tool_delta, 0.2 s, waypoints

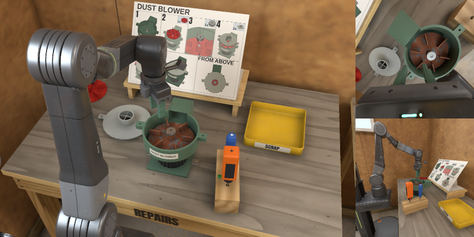R -85 806 858, 0 100 1, 51 1 -86, 40. Base. Camera 997, -2 70 71, 100 3 0

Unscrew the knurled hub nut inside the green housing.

R512545495499500516500 B500500500
